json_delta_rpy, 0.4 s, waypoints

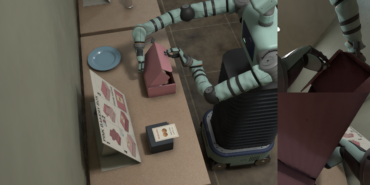R 653 -57 71, 9 19 -98, 9 98 19, 30, tips 12 18 105, 18 61 105, 4 60 105. L 512 -58 167, 99 5 10, 10 8 -99, 0, tips 14 -33 104, 20 -46 106, 2 -47 106. Base. Camera 715 1206 1496, -2 -61 -79, -99 10 -6

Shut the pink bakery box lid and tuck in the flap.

{"right": {"position": {"x": 0.3, "y": 1.2, "z": -1.3}, "rotation": {"roll": 0.1, "pitch": 0.1, "yaw": -0.3}, "grip": 0.38, "thumb": {"thumb_x": 8.0, "thumb_y": -0.4, "thumb_z": 0.0}, "index": {"index_x": 0.0, "index_y": 0.2, "index_z": -0.2}, "middle": {"middle_x": 0.0, "middle_y": 0.1, "middle_z": 0.0}}, "left": {"position": {"x": 4.9, "y": 0.6, "z": -5.7}, "rotation": {"roll": 0.0, "pitch": 1.0, "yaw": 0.1}, "grip": 0.01, "thumb": {"thumb_x": 0.6, "thumb_y": -15.6, "thumb_z": -6.9}, "index": {"index_x": -2.2, "index_y": 10.7, "index_z": -4.8}, "middle": {"middle_x": 1.3, "middle_y": 6.7, "middle_z": -2.9}}, "base": {"forward": -0.2, "left": 0.1, "turn_left": 0.0}}
